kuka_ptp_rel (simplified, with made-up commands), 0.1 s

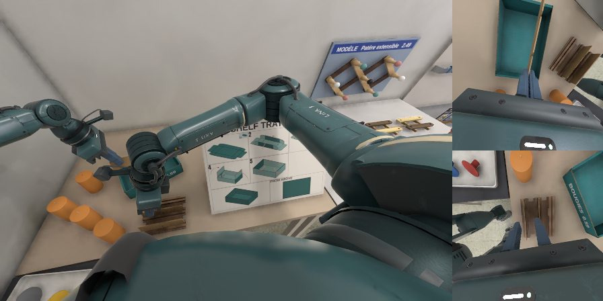R joints 82 17 -96 109 -105 68 12, 368 56 988, 6 29 -96, 99 -14 2, 28. L joints 91 27 -105 68 111 -66 131, 569 115 999, -1 -29 -96, -100 -9 3, 1. Torso joints 489. Base. Head -28 47. Camera 100 -37 1417, 61 -32 -73, -46 -89 0

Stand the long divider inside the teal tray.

L: GRIP(0.0)
SET_base({forward -2.3, left 2.2, turn_left -1.54})
